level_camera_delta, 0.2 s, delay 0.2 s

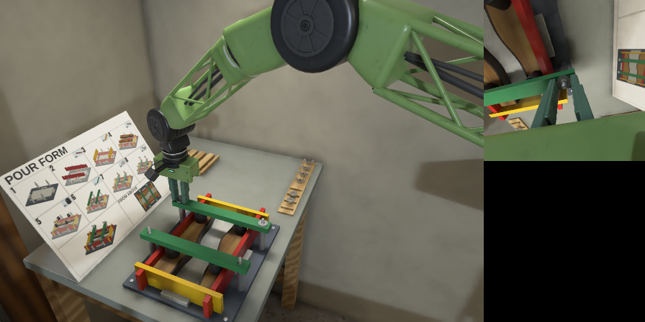R -173 569 739, 0 100 0, -91 0 41, 22. Base. Camera 663, 0 51 86, 100 0 0

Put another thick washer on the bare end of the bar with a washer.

R500500500500500500515 B500500500
